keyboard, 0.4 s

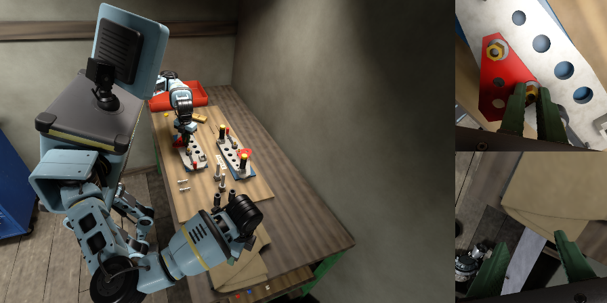R 83 699 325, 0 100 0, 45 0 89, 52. L -152 812 970, 0 100 0, 89 0 -46, 13. Base. Camera 903, 6 67 74, 100 -9 0

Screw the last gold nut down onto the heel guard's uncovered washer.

L> e14 x13
